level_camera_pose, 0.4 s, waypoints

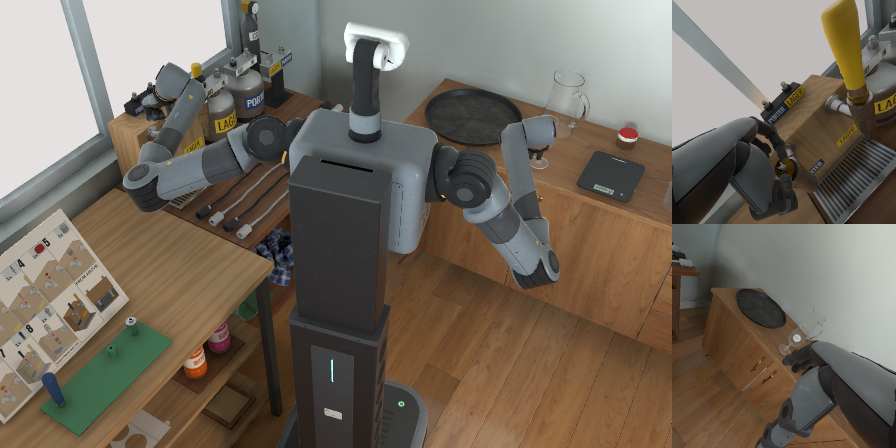R 509 1184 1490, 0 100 0, 32 0 95, 96, tips 17 -13 122, 29 106 123, 6 107 125, -18 107 121. L -488 1118 1606, 0 100 -1, 74 -1 -67, 10, tips 17 -26 108, 25 -63 109, 6 -44 69, -13 -40 61. Base. Camera 1395, 0 68 73, 100 1 0
R627796622500600500532500595096t500500500i500500500m500500500r500500500 L378780652500600499574499433010t500500500i500500500m500500500r500500500 B500500500

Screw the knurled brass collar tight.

R627796623500600500532500595096 L378781652500600499500499400000t500495498i499507497m500500495r500499497
